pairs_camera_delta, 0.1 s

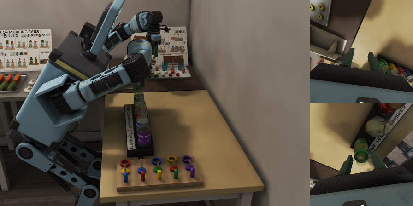R -84 -88 1680, -2 89 46, -62 35 -70, 53. L -4 -286 1865, -1 89 45, 33 43 -84, 42. Base. Camera 861, 1 -89 -46

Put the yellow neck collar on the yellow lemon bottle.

R: position x=+1 y=-11 z=-7 | L: position x=+0 y=+0 z=+0 | base forward=+0 left=+0 turn_left=+0.0
